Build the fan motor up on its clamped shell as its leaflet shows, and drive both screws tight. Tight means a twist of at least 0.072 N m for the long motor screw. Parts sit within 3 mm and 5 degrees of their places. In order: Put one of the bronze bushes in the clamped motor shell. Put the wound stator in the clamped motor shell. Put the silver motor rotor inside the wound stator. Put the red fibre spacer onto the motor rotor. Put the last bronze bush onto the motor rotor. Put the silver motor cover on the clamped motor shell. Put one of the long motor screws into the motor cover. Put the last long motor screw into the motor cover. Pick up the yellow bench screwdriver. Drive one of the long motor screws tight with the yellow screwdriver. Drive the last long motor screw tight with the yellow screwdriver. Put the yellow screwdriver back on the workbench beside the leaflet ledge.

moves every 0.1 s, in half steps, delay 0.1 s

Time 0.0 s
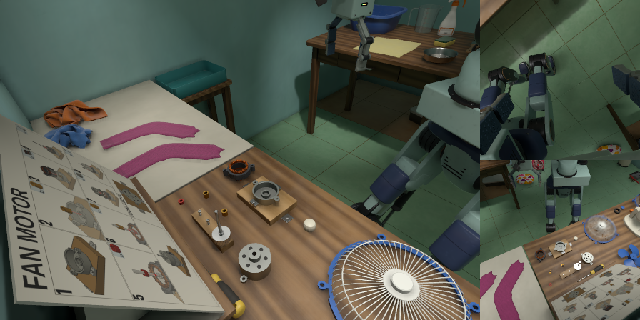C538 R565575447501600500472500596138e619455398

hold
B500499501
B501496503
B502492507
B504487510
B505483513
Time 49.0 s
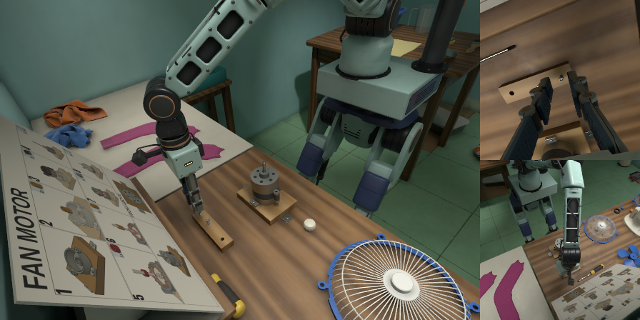C538 R456625369501600500446500584026e526504386

hold
R502516501
R502532501
R501536503
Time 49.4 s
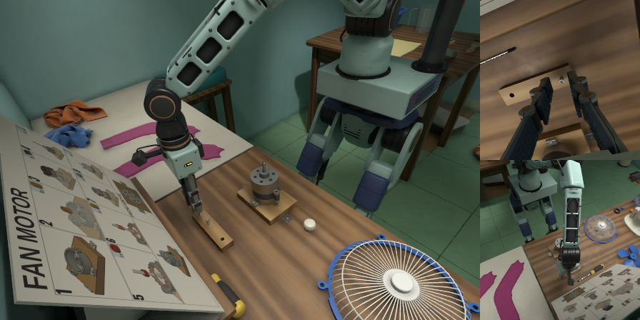C538 R456626369500600500446500584026e526504386

R500526500
R500514500
hold
R500500500
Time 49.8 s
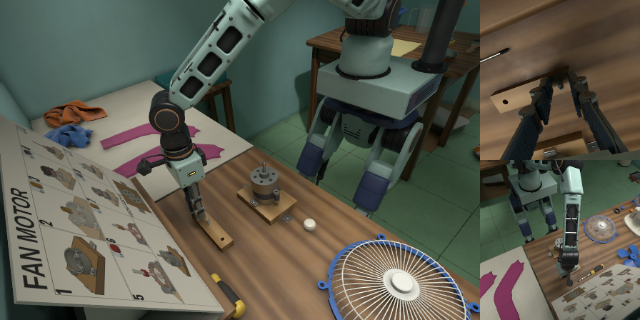C538 R456632369500600500446500584026e524508385

R501500498500500500474
hold
hold
hold
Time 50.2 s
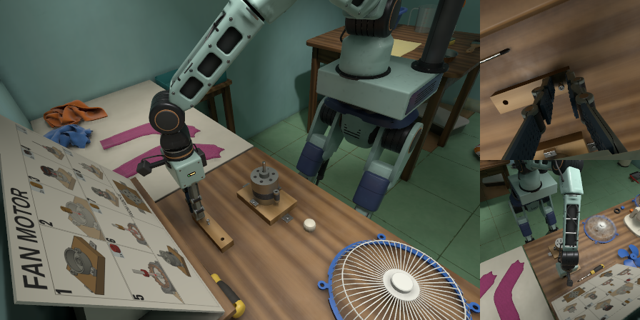C538 R456632369500600500446500584015e524508385

hold
hold
hold
hold
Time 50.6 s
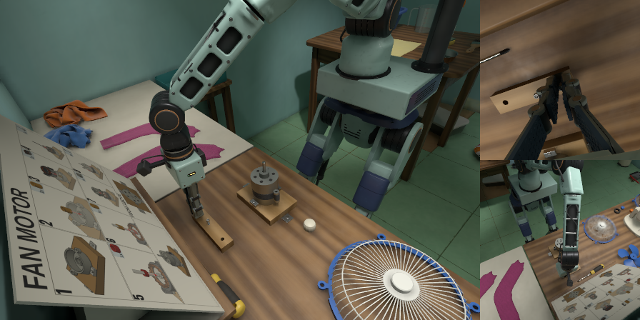C538 R456632369500600500446500584008e524508385

R500472500
R503444502500502500500
R513436510500512500500
R522444517501524498500
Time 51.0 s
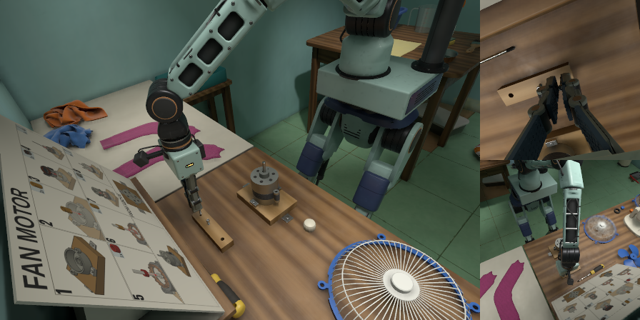C538 R457624369499600500447500585008e526504386

R535456524501540498500
R546466528501554498500e544462495
R550474533501558498500e548466493
R549478535501558498500
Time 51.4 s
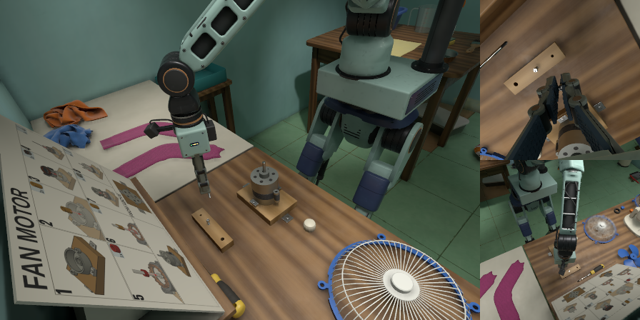C538 R465615375499600500478500597008e534494387

R551478536501560498500
R554476535501562498500
R554476535501560498500
R552478534501560498500
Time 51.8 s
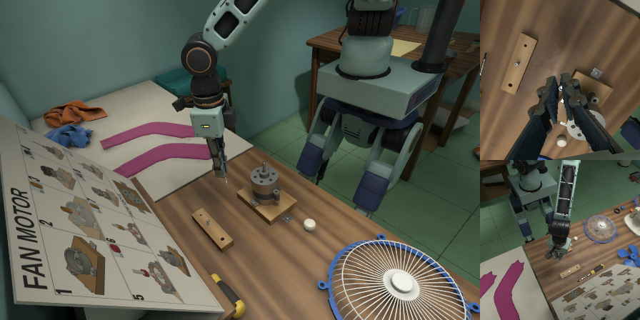C538 R476610383499600500524500597008e544486388

R552478534501560498500e546476501
R552480534499560497500e546480501
R547488531501558498500
R540502527502554497500
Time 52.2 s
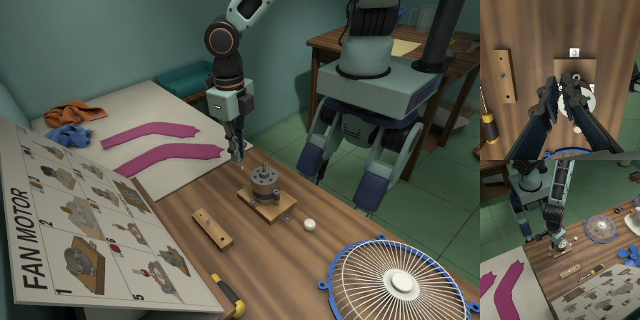C538 R487605391499600499564501577008e554479389

R529522518501534498500
R517538510
R506528506
hold
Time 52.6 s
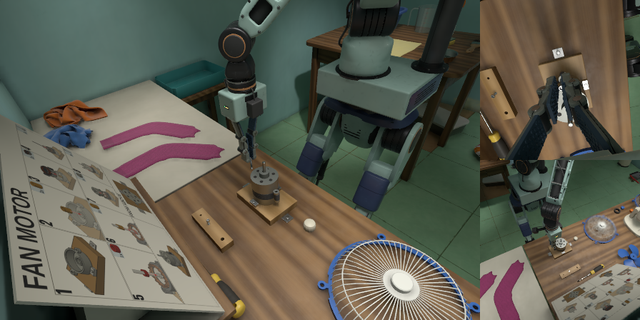C538 R493610394500600500579500562008e557479388

hold
hold
R505506491502500501500
R509514484502500504500
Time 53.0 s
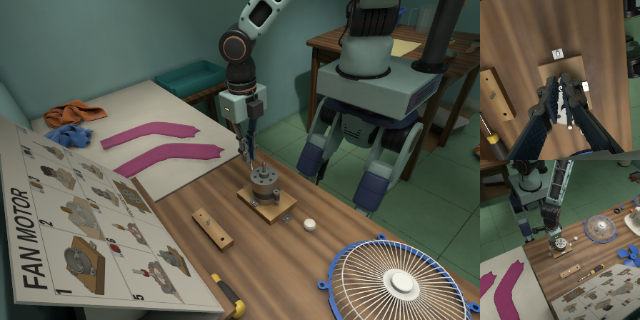C538 R492610394500600500578500562008e557480388

R507516488
R503516495
R500516500
R502518501
